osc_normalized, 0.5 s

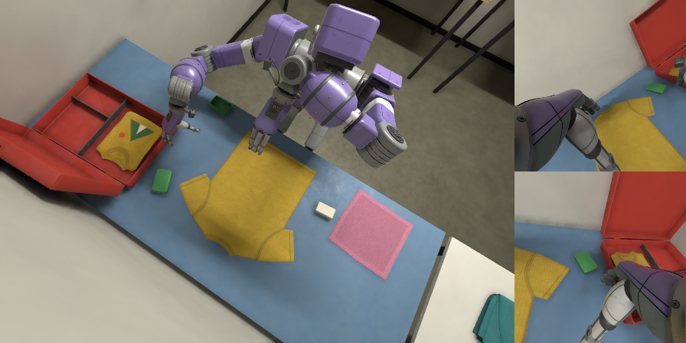R 496 -342 941, -12 31 -94, 80 -53 -28, 96, tips 15 -12 123, 21 106 124, 4 106 125, -13 107 122. L 417 -54 1163, 0 0 -100, -100 0 0, 96, tips 15 12 123, 21 -106 124, 4 -106 125, -13 -107 122. Base. Camera 777 87 1899, -31 -11 -94, -53 84 8

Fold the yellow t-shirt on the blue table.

[0.236, 0.294, -0.022, -0.206, -0.075, 0.096, -1.00, 0.000, 0.000, 0.000, 0.000, 0.000, 0.000, 0.000, 0.000, 0.000, 0.000, 0.000, 0.000, 0.000, 0.000, 0.000, 0.000, 0.000, 0.000, -1.00, 0.000, 0.000, 0.000, 0.000, 0.000, 0.000, 0.000, 0.000, 0.000, 0.000, 0.000, 0.000, 0.000, 0.000, 0.000]
